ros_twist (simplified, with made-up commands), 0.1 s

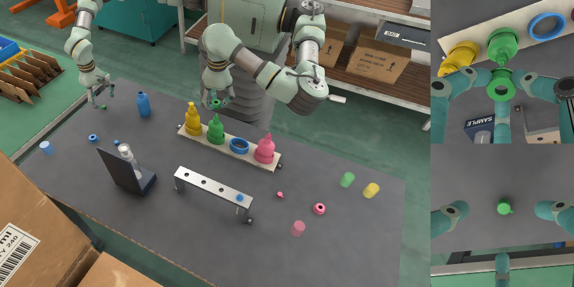R 433 -481 60, 0 0 -100, 79 -61 0, 77, tips 0 -47 147, 40 23 147, -40 23 147. L 385 38 210, 0 0 -100, -19 98 0, 25, tips 0 19 146, 18 -10 145, -18 -10 145. Base. Camera 1011 325 861, -56 -26 -79, -43 90 1

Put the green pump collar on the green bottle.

right_twist: {linear: {x: 0.000, y: 0.000, z: 0.000}, angular: {x: 0.00, y: 0.00, z: 0.00}}
right_gripper: {position: 0.077}
right_thumb: {thumb_x: 0.000, thumb_y: 0.000, thumb_z: 0.000}
right_index: {index_x: 0.000, index_y: 0.000, index_z: 0.000}
right_middle: {middle_x: 0.000, middle_y: 0.000, middle_z: 0.000}
left_twist: {linear: {x: 0.002, y: -0.003, z: -0.021}, angular: {x: 0.00, y: 0.00, z: 0.00}}
left_gripper: {position: 0.010}
left_thumb: {thumb_x: 0.000, thumb_y: 0.000, thumb_z: 0.000}
left_index: {index_x: 0.000, index_y: 0.000, index_z: 0.000}
left_middle: {middle_x: 0.000, middle_y: 0.000, middle_z: 0.000}
cmd_vel: {linear: {x: 0.000, y: 0.000}, angular: {z: 0.00}}
